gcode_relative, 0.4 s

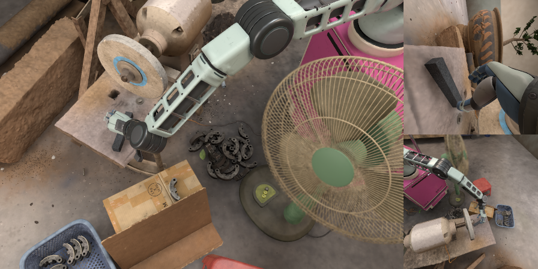R 1126 -48 446, -10 -63 -77, 90 -39 20, 55, tips 13 5 105, 18 73 106, 3 74 105, -10 74 102, -23 73 92. Camera 1014 559 1362, -13 -48 -87, -97 24 1

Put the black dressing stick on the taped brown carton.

G91 G1 X6.6 Y-1.2 Z-26.3 A-0.3 B-0.1 C0.2 S45.9
M100 (thumb) -0.1 5.4 0.0
M100 (index) 0.0 -5.3 0.0
M100 (middle) 0.0 -6.9 0.0
M100 (ring) 0.1 -6.4 0.0
M100 (little) 0.8 -4.2 0.3
